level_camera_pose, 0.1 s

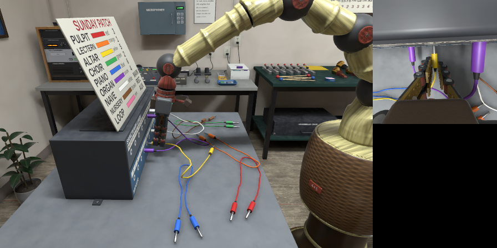R -104 429 784, -17 99 0, 3 0 100, 13. Base. Camera 494, 0 42 91, 100 1 0
R474607446483599500503500600013 B500500500

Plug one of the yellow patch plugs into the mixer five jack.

R470607446482598500503500600000
